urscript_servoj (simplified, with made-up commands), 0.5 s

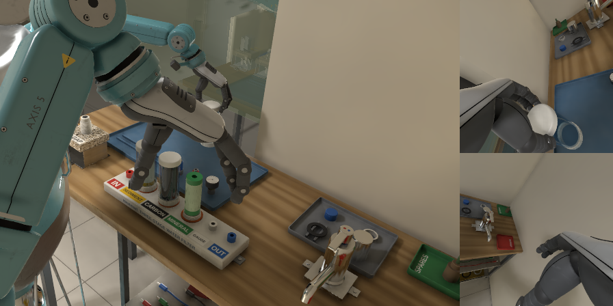R joints 101 57 -43 113 82 -115 47, 418 -302 466, 0 0 -100, 100 -1 0, 96, tips 15 -12 123, 21 106 124, 4 106 125. L joints 36 86 -34 101 81 -51 8, 467 475 185, 0 0 -100, -99 12 0, 49, tips 15 -13 124, 24 -77 125, 7 -77 125. Torso joints 373. Base. Camera 425 -706 771, 8 84 -53, 99 -3 10
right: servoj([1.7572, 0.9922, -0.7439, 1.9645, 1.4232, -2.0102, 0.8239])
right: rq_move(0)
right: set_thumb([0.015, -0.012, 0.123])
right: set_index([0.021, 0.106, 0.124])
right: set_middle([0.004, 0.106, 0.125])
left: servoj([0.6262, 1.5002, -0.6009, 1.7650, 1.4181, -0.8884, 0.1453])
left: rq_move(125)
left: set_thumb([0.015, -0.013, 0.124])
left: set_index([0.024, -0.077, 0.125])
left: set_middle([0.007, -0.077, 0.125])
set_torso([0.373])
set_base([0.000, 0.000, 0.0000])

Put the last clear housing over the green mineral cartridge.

right: servoj([1.7592, 0.9918, -0.7431, 1.9629, 1.4241, -2.0117, 0.8232])
left: servoj([0.9127, 1.3316, -0.6137, 2.1280, 1.0859, -1.4088, 0.8173])
left: rq_move(164)
left: set_thumb([0.018, -0.050, 0.115])
left: set_index([0.022, -0.056, 0.120])
left: set_middle([0.006, -0.058, 0.120])
set_base([0.000, 0.000, -0.0001])
